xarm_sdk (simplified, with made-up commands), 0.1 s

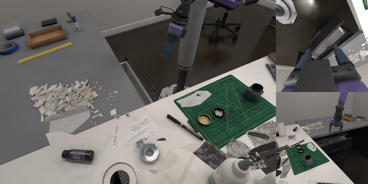R 322 231 281, 32 -6 -95, 60 79 15, 77. Camera 650 738 691, -21 -62 -75, -91 40 -8
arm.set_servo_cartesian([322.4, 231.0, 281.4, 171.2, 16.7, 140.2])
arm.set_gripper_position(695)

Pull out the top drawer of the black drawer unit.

arm.set_servo_cartesian([333.3, 221.1, 255.3, 170.0, 16.9, 131.4])
arm.set_gripper_position(333)
